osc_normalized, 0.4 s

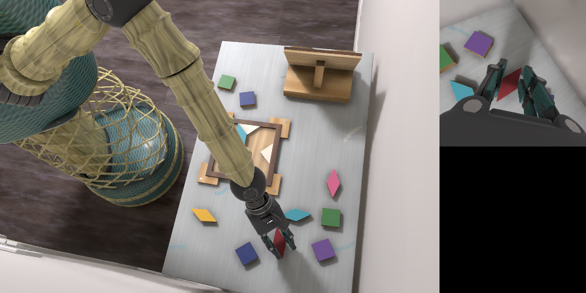R 625 -788 57, 15 -56 -81, -96 -27 0, 33. Camera 600 -919 1077, -6 41 -91, 96 -24 -17

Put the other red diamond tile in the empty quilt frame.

[0.037, 0.464, 0.142, -0.001, -0.005, 0.363, 0.58]
